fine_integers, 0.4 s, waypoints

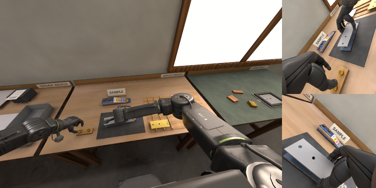R 499 72 48, 0 6 -100, 100 8 0, 53, tips 13 6 105, 18 71 105, 3 71 105, -11 70 102, -23 68 92. L 442 299 95, 0 -1 -100, -86 50 0, 17, tips 13 -19 104, 13 -60 105, 5 -37 63, -8 -34 56, -18 -33 51. Base. Camera 134 -12 625, 70 -13 -71, -17 -98 0
49871,7209,4840,-21044,-22764,-599,5253,1264,597,10451,1798,7084,10532,349,7136,10548,-1070,7004,10217,-2276,6785,9187,44163,29897,9500,15618,-27208,62,1655,1277,-1904,10448,1286,-5968,10519,540,-3669,6276,-836,-3356,5584,-1796,-3266,5062,0,0,0

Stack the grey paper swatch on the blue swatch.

50069,7183,4201,-20898,-22798,-500,3764,1265,1042,10450,1798,6867,10531,356,7088,10548,-1058,6833,10213,-2274,6790,9185,44161,29892,9504,15621,-27214,46,1651,1296,-1919,10448,1279,-5974,10516,452,-3673,6242,-838,-3361,5595,-1774,-3265,5068,0,2,0
